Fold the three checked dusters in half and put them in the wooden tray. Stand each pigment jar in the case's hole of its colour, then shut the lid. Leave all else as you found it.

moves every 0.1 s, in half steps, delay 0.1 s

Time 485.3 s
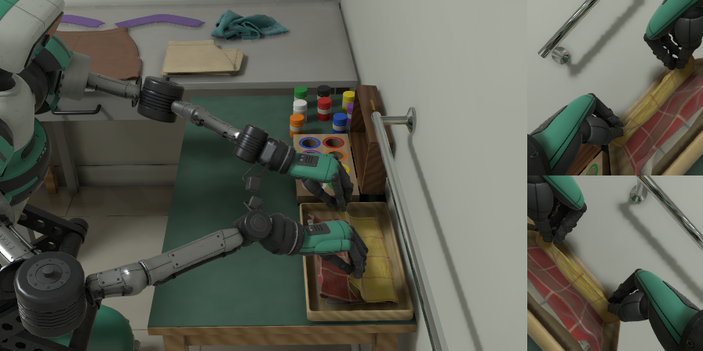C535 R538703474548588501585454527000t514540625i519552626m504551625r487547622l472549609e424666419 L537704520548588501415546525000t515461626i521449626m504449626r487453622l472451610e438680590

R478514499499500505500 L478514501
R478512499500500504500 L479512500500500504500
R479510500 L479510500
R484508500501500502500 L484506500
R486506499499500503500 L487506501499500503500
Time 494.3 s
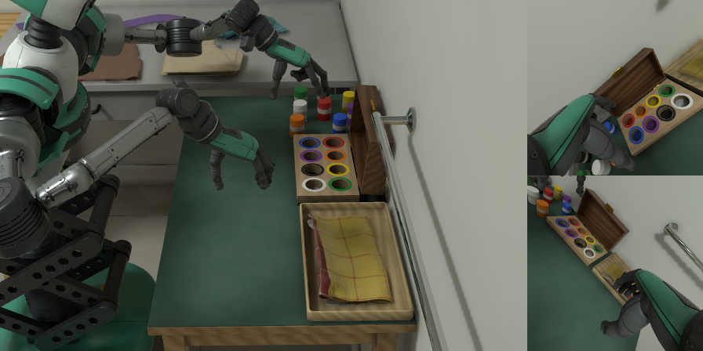C535 R488680510500600500596500527063t515508624i521586625m504586625r487587622l473589609e405651445 L519678593510599500401510507096t515511623i524395625m506394625r489460572l479463568e445671657

Lt500499500i500501500m500502500r501500498l501500497
L499500503t500499500i500501500m500501500r500500498l501500498
L498502508500498500500t500498501i500502501m500503500r500500498
L498504517r500500498
L499506526500496500500t500496501i500503501r500499497l500499498
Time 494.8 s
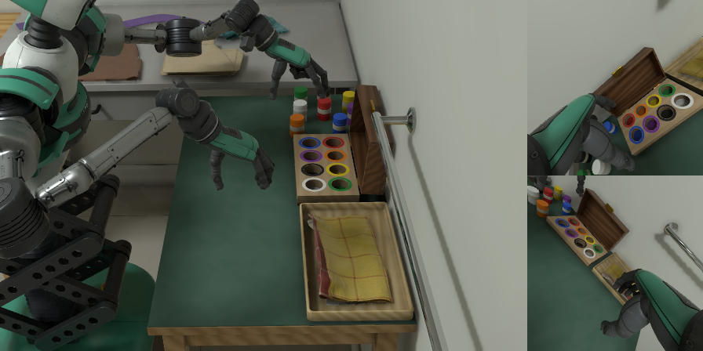C535 R488680510500600500596500527063t515508624i521586625m504586625r487587622l473589609e405651445 L518678594510599500401510507096t515511623i524396625m506396625r490461569l479462562e445671658

L500510532499494503500t500496501r500499497
L498514536499492503500t500490502i500504501m500504500l500499498
L498518536t499496500i500503500
L498520536500494500500t499496500i500504500m500505500
L500522535t500499499i500503499m500505500
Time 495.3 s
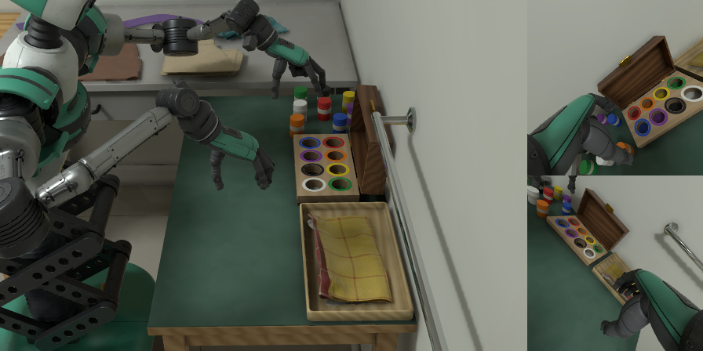C535 R488680510500600500596500527063t515508624i521586625m504586625r487587622l473589609e405651445 L518682603509600500400509502087t515502625i524401626m506400625r490460566l479461559e441674663

L500524532500496500500t500497499i500503499m500505500l500500501
L501524530500496500500t500496500i500504500m500505500
L502526527t500495500i500506500m500505500
L502526524t500494500i500506500m500505500
L501530522i500505500m500505500
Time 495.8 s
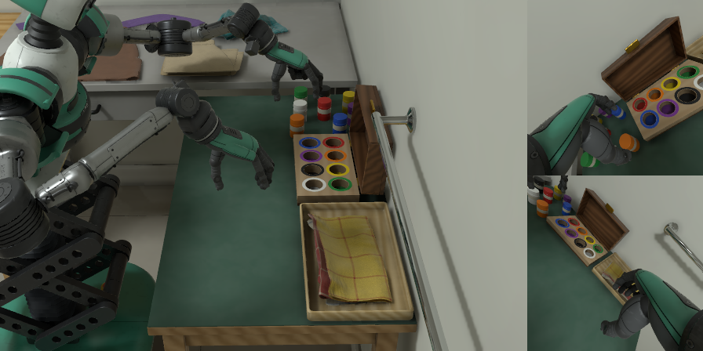C535 R487680510500600500596500527063t515508624i521586625m504586625r487587622l473589609e404651445 L518689611509600500400509499075t515498624i523408625m506407625r490460566l479461560e436677668

L500532521t500495500i500506500m501505500
L501534518t500495500i500506500m501505500
L502532515t500495500i500505500m500505500
L502530511t500495500i500505500m500505500
L501522506m500505500
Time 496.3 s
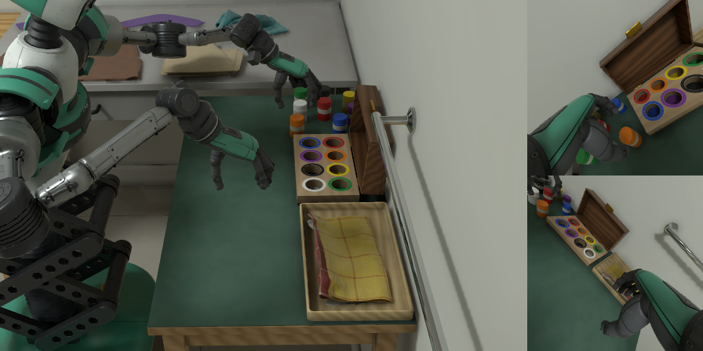C535 R487680510500600500596500527063t515508624i521586625m504586625r487587622l473589609e405651445 L519697615509600500400509499060t515490624i523416625m506415625r490460566l479461560e432680671

L500516504t500495500i500503500m500502500l500500499
L500508504t500501500i500501500
Lt500501500m500501500e500494504
Lt500501500
hold
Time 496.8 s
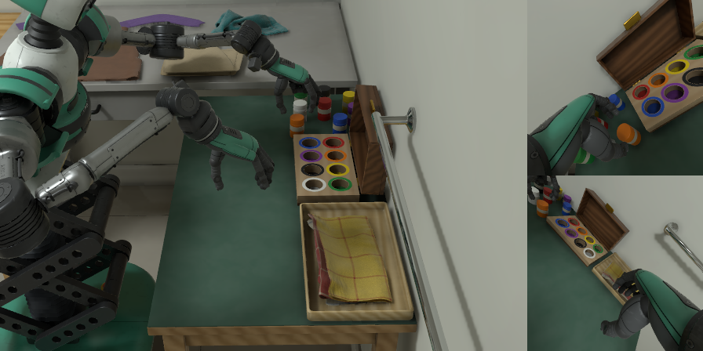C535 R487680510500600500596500527063t515508624i521586625m504586625r487587622l473589609e405651445 L519700616509600501400509499054t515488624i523419625m506418625r490460566l479461559e432680672

L499498498498500501500t500499500m500501500l500500501
L499502498
L500508500t500499500i500501500m500501500
L500516500
L500520500t500499500m500501500
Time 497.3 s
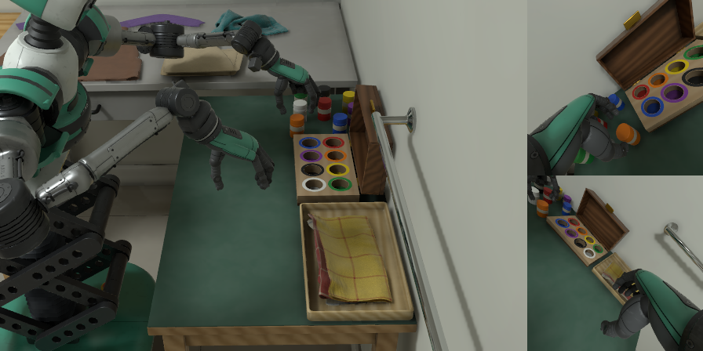C535 R487680510500600500596500527063t515508624i521586625m504586625r487587622l473589609e405651445 L519701616509600500400509499052t515487624i523420625m506420625r490460566l478461560e431680672

L500522500
L500524500t500499500
L500520500
L500516500
L500510500
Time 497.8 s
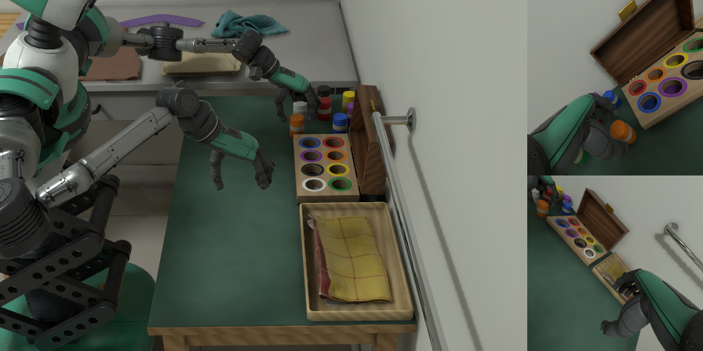C535 R488680510500600500596500527063t515508624i521586625m504586625r487587622l473589609e405651445 L519707616509600500400509499051t515486624i523420625m506420625r490460566l478461560e430682672

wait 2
L498498501
Lt500499500i500501500m500501500
Lt500495500i500505500m500505500
hold
Li500505500m500505500
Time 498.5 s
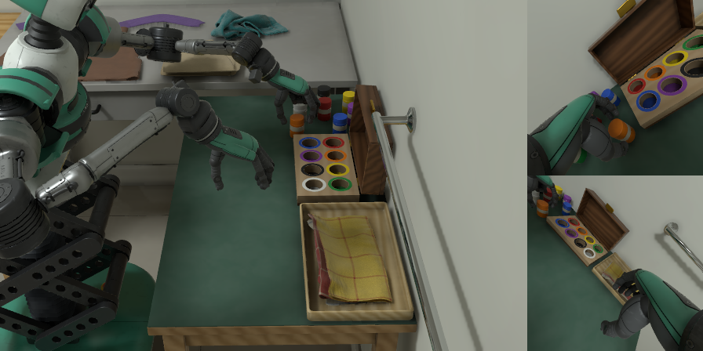C535 R487680510500600500596500527063t515508624i521586625m504586625r487587622l473589609e405651445 L519708616509600500400509499046t515484624i523423625m506423625r490460566l478461560e430682672

Lt500496500i500505500m500505500
Lt500496500i500505500m500505500
Li500505500m500505500
Lt500496500i500505500m500505500
Lt500496500i500505500m500505500
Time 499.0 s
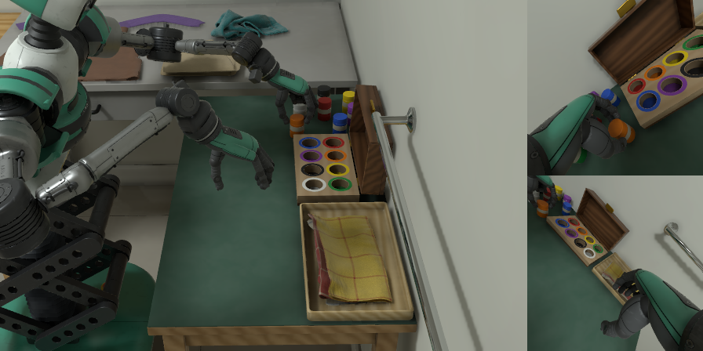C535 R487680510500600500596500527063t515508624i521586625m504586625r487587622l473589609e405651445 L519708616509600500400509499033t515478624i523430625m506430625r490460566l478461560e430682672

Lt499501500i500505500m500499500
Lt500498500i500501500m500501500
Lt500490498i500503499m500504498r500500498l501500498
Lt501485497i499504499m500507498r500500497
Lt501487497l501500497
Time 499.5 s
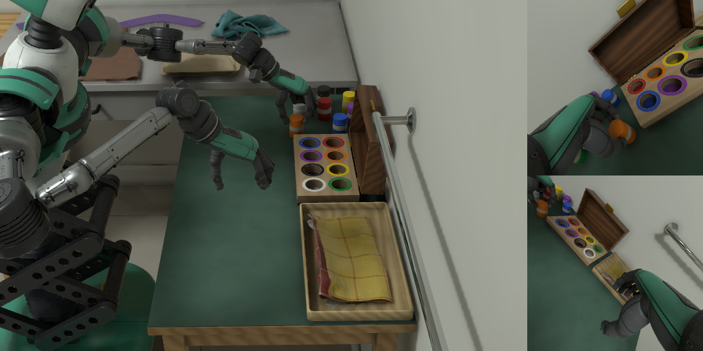C535 R487680510500600500596500527063t515508624i521586625m504586625r487587622l473589609e405651445 L519708616509600500400509499030t515477624i524433625m506432625r490460565l479461559e430682672

Lt501487497i499506498m500507498r500500497l501500497
Li499507498r500500497
Lt501487497r500500497l501500498
Lt501486497m499508498r500500497l500500498
L500494500l500500498
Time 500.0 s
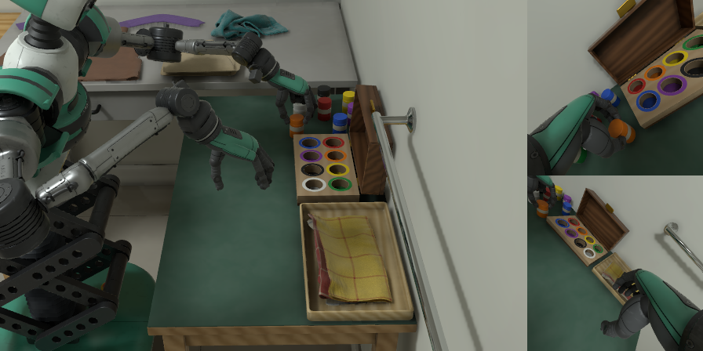C535 R488680510500600500596500527063t515508624i521586625m504586625r487587622l473589609e405651445 L519708616509600500400509499029t515477624i523433625m507432625r490460561l479461555e430682672

L500488500t501485497r500499497l500500498
L500476500i499507498l500499498
L501464497m500508497
L501460495t501484496i499508498r499499498l500499499
L502466492t501483496m500509497l500499499
